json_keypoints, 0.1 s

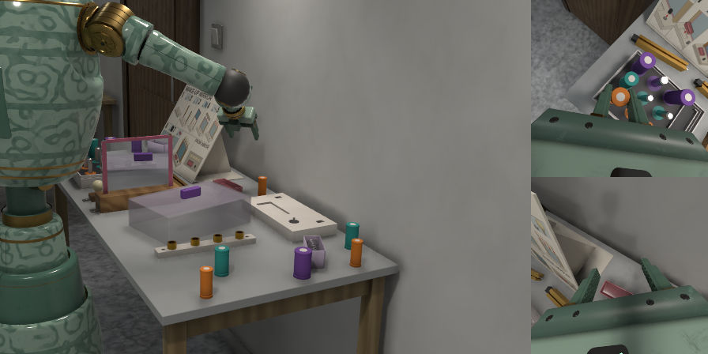R 563 -396 179, 67 0 -74, 1 -100 1, 73. L 545 208 149, 55 -15 -82, -25 -97 1, 27. Base. Camera -1317 -1070 634, 91 29 -28, 31 -95 3
{"right": {"points": [481.9, -396.1, 267.7, 562.3, -349.8, 178.5, 563.1, -442.9, 179.5]}, "left": {"points": [478.7, 225.5, 247.1, 538.8, 185.0, 148.7, 550.5, 230.1, 148.3]}, "base": [0.0, 0.0, 0.000]}

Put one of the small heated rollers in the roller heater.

{"right": {"points": [481.6, -396.0, 267.9, 562.0, -349.7, 178.6, 562.8, -442.8, 179.7]}, "left": {"points": [480.2, 225.7, 235.7, 541.0, 188.6, 137.2, 551.1, 226.9, 136.9]}}
